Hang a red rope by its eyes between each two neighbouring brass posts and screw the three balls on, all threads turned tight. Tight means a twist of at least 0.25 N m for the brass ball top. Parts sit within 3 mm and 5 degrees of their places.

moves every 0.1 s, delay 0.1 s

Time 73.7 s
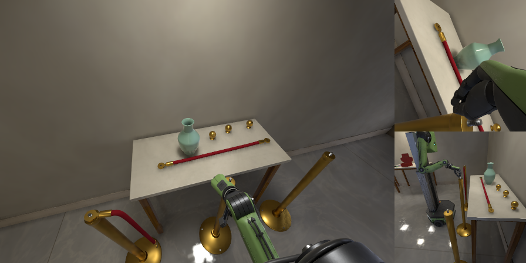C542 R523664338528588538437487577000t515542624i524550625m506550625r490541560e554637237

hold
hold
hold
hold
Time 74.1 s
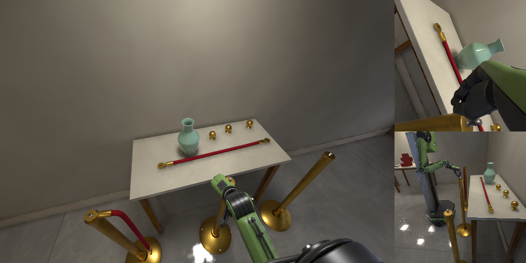C542 R523664338528588538437487577000t515542624i524550625m506550625r490541560e554637237

hold
hold
hold
hold
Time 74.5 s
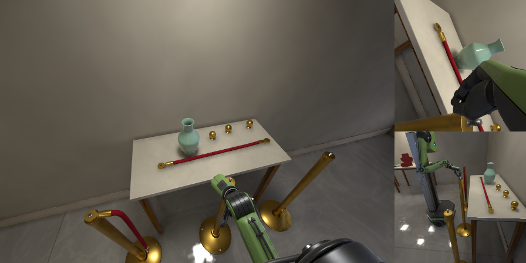C542 R523664338528588538437487577000t515542624i524550625m506550625r490541560e554637237

hold
hold
hold
hold
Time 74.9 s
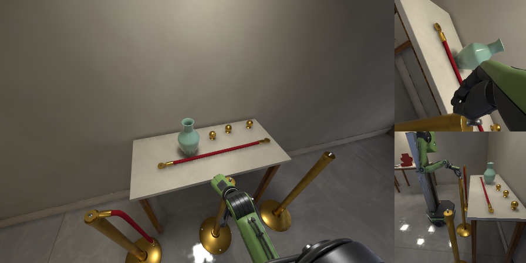C542 R523664338528588538437487577000t515542624i524550625m506550625r490541560e554637237

hold
hold
hold
hold
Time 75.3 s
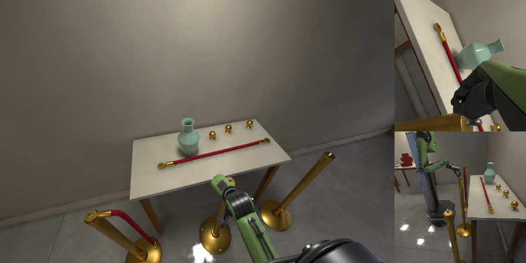C542 R523664338528588538437487577000t515542624i524550625m506550625r490541560e554637237

hold
hold
hold
hold
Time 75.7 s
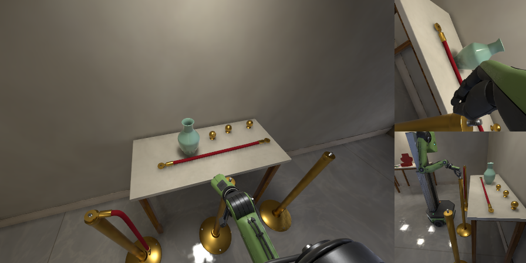C542 R523664338528588538437487577000t515542624i524550625m506550625r490541560e554637237

hold
hold
hold
hold
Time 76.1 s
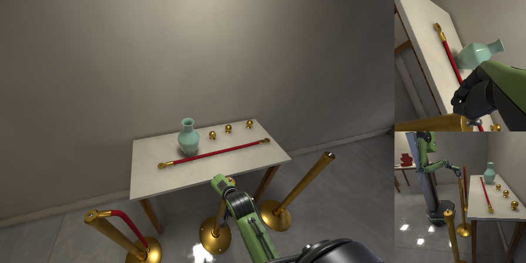C542 R523664338528588538437487577000t515542624i524550625m506550625r490541560e554637237

hold
hold
hold
hold
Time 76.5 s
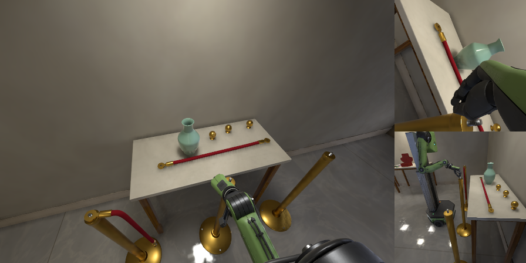C542 R523664338528588538437487577000t515542624i524550625m506550625r490541560e554637237

hold
hold
hold
hold
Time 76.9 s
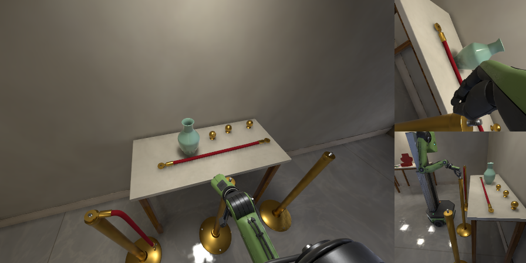C542 R523664338528588538437487577000t515542624i524550625m506550625r490541560e554637237

hold
hold
hold
hold
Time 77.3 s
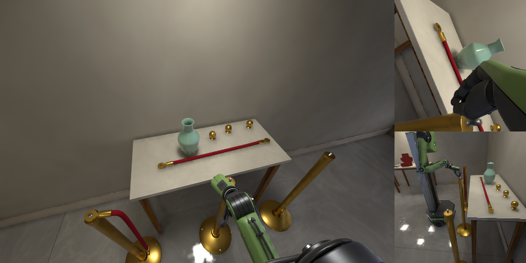C542 R523664338528588538437487577000t515542624i524550625m506550625r490541560e554637237

hold
hold
hold
hold
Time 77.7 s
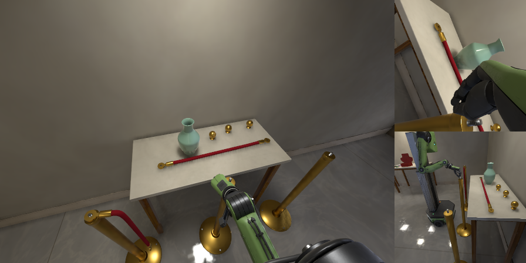C542 R523664338528588538437487577000t515542624i524550625m506550625r490541560e554637237

hold
hold
hold
hold
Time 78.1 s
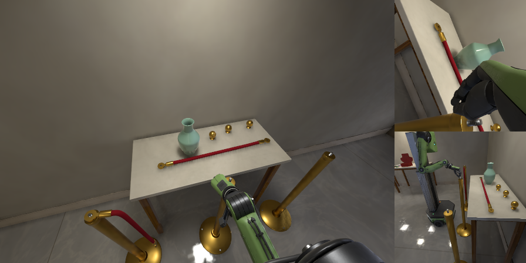C542 R523664338528588538437487577000t515542624i524550625m506550625r490541560e554637237

hold
hold
hold
hold
